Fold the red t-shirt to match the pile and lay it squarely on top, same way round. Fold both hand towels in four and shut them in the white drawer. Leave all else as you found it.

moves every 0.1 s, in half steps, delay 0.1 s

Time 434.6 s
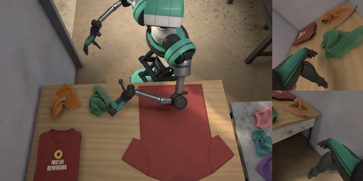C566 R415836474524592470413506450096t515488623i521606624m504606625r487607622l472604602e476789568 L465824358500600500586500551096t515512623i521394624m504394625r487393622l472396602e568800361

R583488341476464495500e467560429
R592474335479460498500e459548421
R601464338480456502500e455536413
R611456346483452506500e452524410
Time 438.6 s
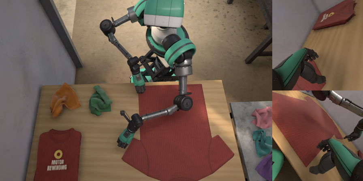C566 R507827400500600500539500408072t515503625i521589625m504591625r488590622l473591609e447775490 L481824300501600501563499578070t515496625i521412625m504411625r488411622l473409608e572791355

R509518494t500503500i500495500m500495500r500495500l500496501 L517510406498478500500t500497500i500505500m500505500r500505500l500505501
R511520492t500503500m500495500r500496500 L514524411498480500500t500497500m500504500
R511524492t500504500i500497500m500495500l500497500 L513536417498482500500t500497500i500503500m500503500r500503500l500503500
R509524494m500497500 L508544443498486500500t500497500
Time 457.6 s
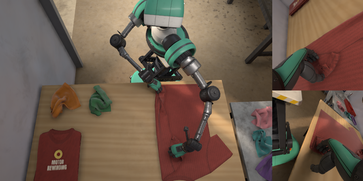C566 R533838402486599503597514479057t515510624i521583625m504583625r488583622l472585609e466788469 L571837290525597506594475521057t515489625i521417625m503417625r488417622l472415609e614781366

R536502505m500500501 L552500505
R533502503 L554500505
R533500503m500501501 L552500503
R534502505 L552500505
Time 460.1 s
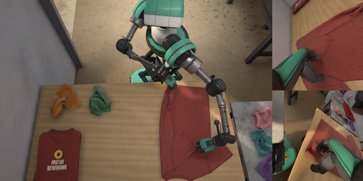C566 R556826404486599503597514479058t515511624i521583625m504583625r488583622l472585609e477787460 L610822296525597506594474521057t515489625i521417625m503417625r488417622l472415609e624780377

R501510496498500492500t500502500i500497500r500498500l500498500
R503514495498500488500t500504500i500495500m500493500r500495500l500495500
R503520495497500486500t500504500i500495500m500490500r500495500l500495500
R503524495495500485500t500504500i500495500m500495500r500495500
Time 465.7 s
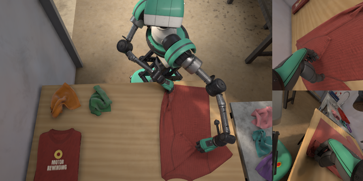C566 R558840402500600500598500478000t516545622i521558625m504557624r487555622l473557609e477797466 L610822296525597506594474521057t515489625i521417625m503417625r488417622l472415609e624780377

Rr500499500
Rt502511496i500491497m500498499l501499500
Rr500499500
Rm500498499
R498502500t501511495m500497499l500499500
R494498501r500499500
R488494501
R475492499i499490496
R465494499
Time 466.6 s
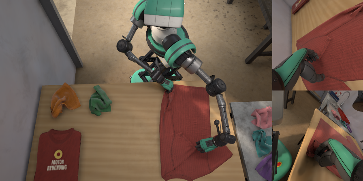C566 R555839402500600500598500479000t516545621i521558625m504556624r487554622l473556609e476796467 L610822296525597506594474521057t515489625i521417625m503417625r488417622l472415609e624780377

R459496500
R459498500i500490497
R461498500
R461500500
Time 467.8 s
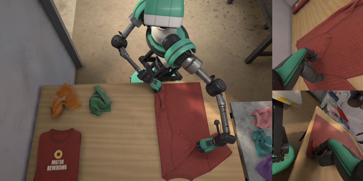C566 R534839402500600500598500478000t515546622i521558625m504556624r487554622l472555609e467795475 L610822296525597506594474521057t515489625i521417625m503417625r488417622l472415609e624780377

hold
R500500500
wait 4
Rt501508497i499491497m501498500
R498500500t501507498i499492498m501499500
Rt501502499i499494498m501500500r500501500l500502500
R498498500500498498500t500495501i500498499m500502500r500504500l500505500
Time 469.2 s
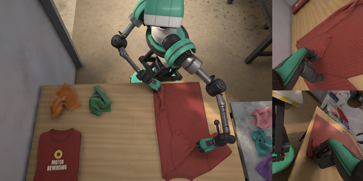C566 R534839402501600500598499479015t515532624i521562625m504562625r488561622l472564609e466795475 L610822296525597506594474521057t515489625i521417625m503417625r488417622l472415609e624780377

R500498502t500494500
hold
hold
hold
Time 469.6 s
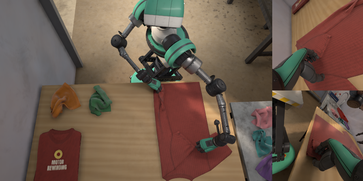C566 R534838402501600500598499479026t515526624i521567625m504568625r488568622l472570609e466795475 L610822296525597506594474521057t515489625i521417625m503417625r488417622l472415609e624780377

hold
R502498500501500506500
R502496500502502512500
R504494501504502518500
R505496503505500522500
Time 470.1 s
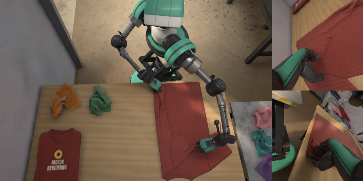C566 R534838402494600501597506478026t515526624i521567625m504568625r488568622l472570609e467793473 L610822296525597506594474521057t515489625i521417625m503417625r488417622l472415609e624780377

R509494502505500523500
R508494500505500523500
R508494500505502523500
R511496502505502523500
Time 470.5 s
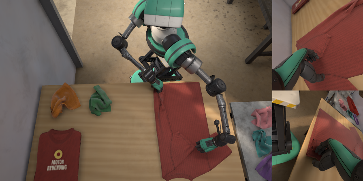C566 R535837402478597505595522479026t515526624i521567625m504568625r488568622l472570609e469788467 L610822296525597506594474521057t515489625i521417625m503417625r488417622l472415609e624780377

R511498502505500522500
R515500501504500518500
R518500500
R523500501501500504500
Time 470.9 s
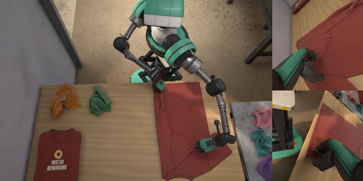C566 R537836403466594507592534479026t515526624i521567625m504568625r488568622l472570609e473785461 L610822296525597506594474521057t515489625i521417625m503417625r488417622l472415609e624780377

R525498501e521514494
R525500503e522520495
R525500503e520516496
R523500501
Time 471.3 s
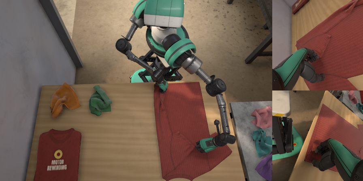C566 R542836403466594508592535480026t515526624i521567625m504568625r488568622l472570609e477788460 L610822296525597506594474521057t515489625i521417625m503417625r488417622l472415609e624780377

R518498500
R515500501
R511500502
hold
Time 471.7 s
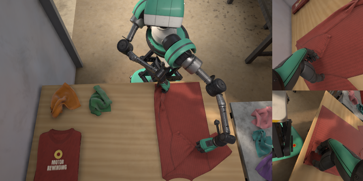C566 R545836403466594508592535480026t515526624i521567625m504568625r488568622l472570609e479788459 L610822296525597506594474521057t515489625i521417625m503417625r488417622l472415609e624780377

hold
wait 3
R502498500500500498500t500498500i500502500m500502500r500502500l500502500
R504498501t500497500i500503500m500503500l500503500
R509500504499498494500t500494500i500506500m500506500r500506500l500506500
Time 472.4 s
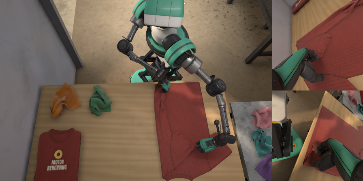C566 R546836403467594507592534480028t515525624i521568625m504569625r488569622l472571609e479788459 L610822296525597506594474521057t515489625i521417625m503417625r488417622l472415609e624780377

R513500505498498492500t500497500i500503500m500502500r500502500l500503500
R513500505498498492500t500493500i500506500m500506500r500506500l500506500
R515498503498498492500t500497500i500502500m500502500r500502500l500502500
R515500503498496492500t500493500i500507500m500507500r500507500l500507500
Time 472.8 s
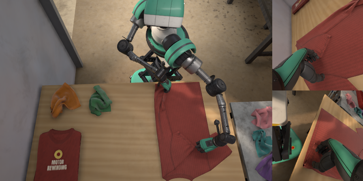C566 R548836404471596506593530480040t515519624i521574625m504574625r488575622l472577609e479790460 L610822296525597506594474521057t515489625i521417625m503417625r488417622l472415609e624780377

R515500505498496492500t500498500i500502500m500502500r500502500l500502500
R513500505498498492500t500494500i500507500m500507500r500507500l500506500
R513500505498498492500t500498500i500502500m500502500r500502500l500502500
R513500503498498492500t500493500i500507500m500506500r500507500l500506500
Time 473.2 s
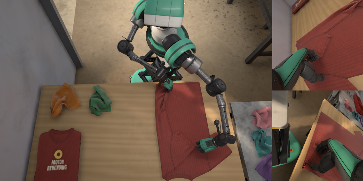C566 R552836405477597504596523482052t514513624i521580625m504581625r488581622l472583610e479791461 L610822296525597506594474521057t515489625i521417625m503417625r488417622l472415609e624780377

R513500505498498492500t501498500i500502500m500502500r500502500l500502500
R513500505500498492500t501494500i500506500m500506500r500506500l500506499
R513500505500498492500t500498500i500502500m500502500r500502500l501501500
R511498504498498492500t500493500i500507500m500507500r500506500l500505499
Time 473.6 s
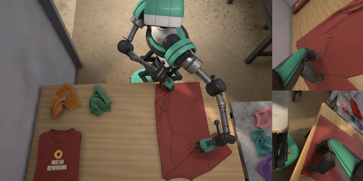C566 R554837405482598504597519483061t515509624i521585625m504585625r488586622l472589609e479793462 L610822296525597506594474521057t515489625i521417625m503417625r488417622l472415609e624780377

R509498502t500489500i500511500m500511500r500510500l500508497
R504500501t500488500i500512500m500512500r500512500l500510496
Rl500506497
hold
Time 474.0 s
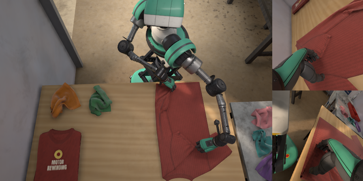C566 R556837406484599503597516484086t515497624i521598626m504597625r488597622l472597606e479794463 L610822296525597506594474521057t515489625i521417625m503417625r488417622l472415609e624780377

hold
hold
hold
R502482502t500501500i500499500r500499500
R502464502t500503500i500498500m500498500r500498500l500498501
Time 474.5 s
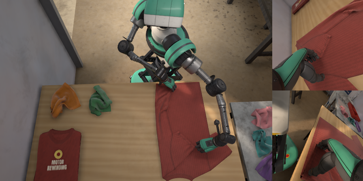C566 R556836406484599503597516484088t515495624i521598626m504598625r488599622l472599605e479793462 L610822296525597506594474521057t515489625i521417625m503417625r488417622l472415609e624780377

R502444502500502498500t500504501m500499500r500494500l500496502
R498438500500506498500t500510501i500496501m500497500l500495502
R487448495499516494500t500501500i500501500m500499500r500498500l500498501e477476499
R475468487496528493500t500505500i500498500m500499500r500498500l500498501e461470508
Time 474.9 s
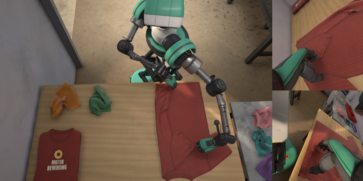C566 R556825406486599503597514479078t515503625i521596626m504596625r488593622l472594607e477790461 L610822296525597506594474521057t515489625i521417625m503417625r488417622l472415609e624780377

R454482477496534491500t500497499i500501499m500498500r500501500l500501500e446462517
R441484472496534491500t500500499i500501500m500499500r500501500e446464524
R431484465496532493500t500507500i500497500m500497500r500501500e446462526
R429486462496530493500t500501500i500498500m500499500r500499500l501499501e454466526
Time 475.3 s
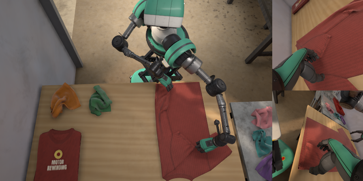C566 R545821400493600502590507457076t515504624i521595626m504594625r488594622l472595607e467783465 L610822296525597506594474521057t515489625i521417625m503417625r488417622l472415609e624780377

R426488460496528493500t500504500i500497500m500498500e456460526
R424488461496526493500t500497500m500498500r500498500l500498501e462468524
R424490461497526495500i500498500e468474523
R427490462497524495500i500498500m500498500e476482521
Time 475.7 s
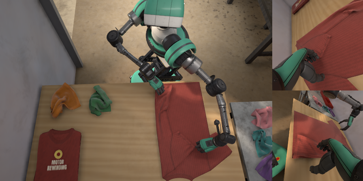C566 R528819391498600501579502439074t515503625i521592626m504592625r488592622l472593608e459776470 L610822296525597506594474521057t515489625i521417625m503417625r488417622l472415609e624780377

R438492468497520496500r500499500e483486516
R456494477497514496500
R477498487
hold
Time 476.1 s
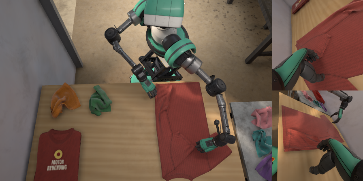C566 R521818387501600500574499433073t515503625i521591626m504591625r488591622l472593608e457775473 L610822296525597506594474521057t515489625i521417625m503417625r488417622l472415609e624780377

hold
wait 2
R485498507500506500500t500501500i500499500r500499500 L478496501498502502500i500501500
R466496515500514500500t500504500m500499500r500498500l500498501 L451494502499504504500t500499500r500501500l500501500
R442492525500524500500t500501500m500498500 L417490505499508506500m501501500
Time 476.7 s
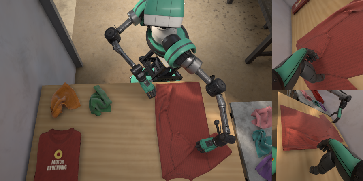C566 R519818388500600500572499431072t515503625i521591626m504591625r488591622l472593608e455775475 L607822296524597505595476520057t515489625i521417625m503417625r488417622l472415609e624781377

R427492530500532500500t500503500i500499500r500497500l500498501 L396486510499510506500m501500500
R417492534500536500500t500509500i500495500m500497500 L384484514500510508500t500495500i500503500m500501500e490502490
R418492536502536500500t500502500i500496500m500497500r500497500l500498500 L384484520500510510500t500499500i500502500m500502500r500501500l500501500e492500489
R420492539502536500500t500501500i500499500m500498500 L387486524500510510500t500496500i500503500
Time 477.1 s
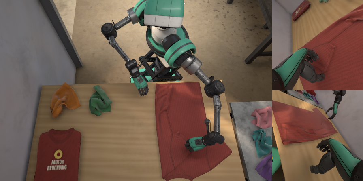C566 R504817394500600499556499417063t515510625i521587626m504588625r488588622l472590609e448773488 L587819298520598504597480515053t515486625i521419625m504418625r488418622l472416609e622781375

R421494541500536500500t500506500i500497500m500496500r500498500l500498500 L387486528500512510500t500501500i500501500r500501500l500501500
R419492542500538500500t500501500i501500500m500499500 L386486530499512513500r500501500
R417492542500538500500t500506500i500496500m500498500r500497500l500501499e483486573 L387488534499512513500t500501500r500502500l500501500
R417492544502538500500t500498500i500498500m500498500r500498500l499505499 L390488540501512512500m500501500
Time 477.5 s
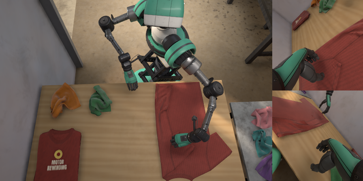C566 R488815402501600500533499405058t515512625i521585626m504585625r488586622l473584611e443772503 L564817303513599502599487507052t515486625i521421625m504419625r488419622l472417609e619782372

R418492546500540502500t500502500r500497500l499501498 L393488543500512510500t500499500i500501500m500502500r500502500l500502500
R419494550502542500500t500508499i500496500m500497500 L393492547499512513500t500495500i500502500m500501500
R419492552500542500500t500500499i500498500m500497500r500498500l500503499 L396494549499512513500t500498500m500502500e486492482
R419492552500542500500t500501500i500498500r500498500l500499500 L401494552499512513500t500496500i500502500r500501500l500501500e486488481
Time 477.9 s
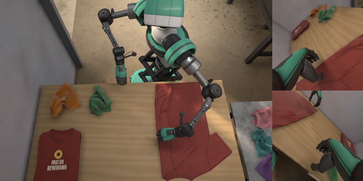C566 R472814411501600500505500400049t515518624i521581626m504582625r488582622l472584609e442771517 L541815312506600500600494498048t515484625i521422625m504421625r488421622l472419609e616781368

R419494554500540502500t500497500i500498500m500498500r500497500l500496500 L405496555500514510500t500491499i500505500m500504500r500502500l500502500
R420494556500538500500l500497500 L406498561500518508500t500498500i500501500m500501500
R421494560502536500500t500501500i500498500m500497500r500498500l500499500 L406500567501524504500t500502500i500501500m500502500r500502500l500502500
R421496562502536500500t500503500m500499500l500498500e514482565 L407500575500526502500i500499500
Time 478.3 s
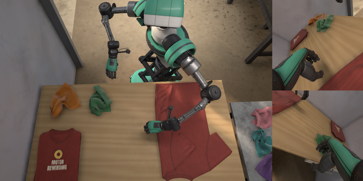C566 R456813422501600499478499403050t515515624i521579626m504580625r488579622l472583609e444769531 L522814323501600500599499487040t515479624i521425625m504423625r488423622l472421609e612776363

R423496561500534500500t500508499i500496499m500498499r500498500l500496500 L413500582500526502500t500501500i500501500m500502500r500502500l500502500
R429494560500532500500t500502500i500498500m500499500 L418500587500526502500
R433496561500532500500t500506500i500495500m500497500r500498500l500498500 L423500592500526502500t500498500i500502500m500502500r500502500l500502500
R435496559500532500500t500499500i500499500m500500501 L428500595500524502500t500495500i500502500m500501500
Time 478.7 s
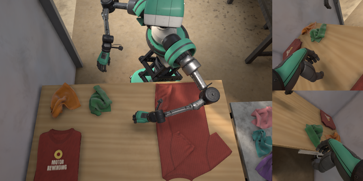C566 R441812435501600500456500410042t515520624i521576625m504577625r488578622l472579609e447766543 L504814339500600500595499469041t515481624i521425625m504425625r488425622l472423609e604763355

R437496558500530500500t500505500i500497500m500498500r500498500l500498500 L433500598500522502500t500498500m500502500r500502500e440396466
R441494558500528500500t500497500i500501500 L437500599500522500500t500496499i500502500l500501500e425400475
R443496559500528500500t500498500i500499500m500497499r500498500l500498500 L440502605502522500500t501491498i500505499m500503499r500502500l501502500
R445496559500528500500m500498500 L443502606502522502500t500499500i500501500m499500500
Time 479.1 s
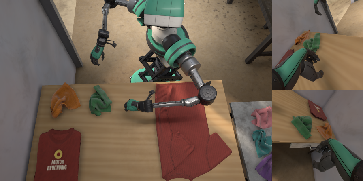C566 R428811447501600499438500421038t515521624i521574625m504575625r488576622l472577609e452764552 L491814358501600499589499455034t515477624i521428625m504428625r488427622l472424609e590743350

R447496560502528502500t500500501m500498500r500498500l500499500 L447500607500522502500t500496500i500502500m500501500r500502500l500502500
R449496560502528500500t500504500i500498500m500499500l500499500 L450500611500522502500t499502501i500499501m500500501
R453498557500526500500t500501500i500499500e520484528 L453500608500520502500t500496499i500503500m500502500l500502500
R461500547500522500500 L464500591502518502500t500503500i500501500r500501500l500501500
